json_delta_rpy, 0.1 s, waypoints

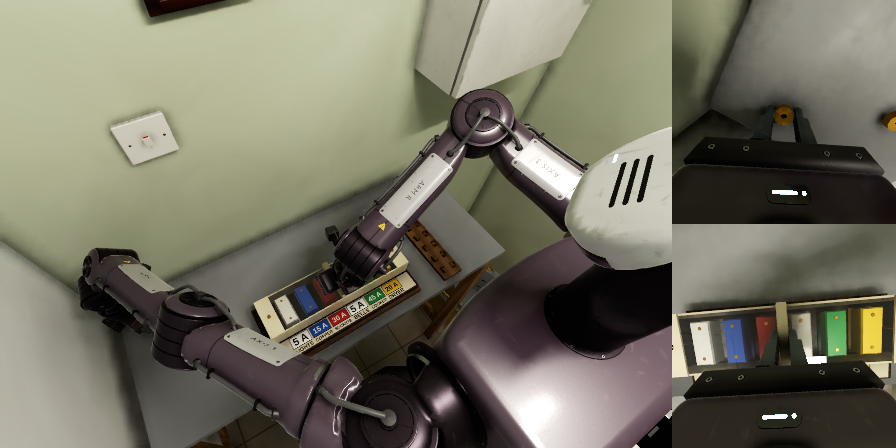R 404 96 948, 36 0 -93, 1 -100 0, 14. L 569 549 864, 0 0 -100, -86 -50 0, 27. Base. Camera 83 298 1734, 48 -30 -82, -51 -86 2

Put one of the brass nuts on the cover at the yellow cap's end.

{"right": {"position": {"x": -0.1, "y": 0.4, "z": -0.8}, "rotation": {"roll": -0.1, "pitch": -0.2, "yaw": -0.3}, "grip": 0.25}, "left": {"position": {"x": 0.5, "y": -0.9, "z": 8.0}, "rotation": {"roll": -0.2, "pitch": 0.2, "yaw": 0.0}, "grip": 0.16}, "base": {"forward": -0.4, "left": -0.7, "turn_left": 0.0}}
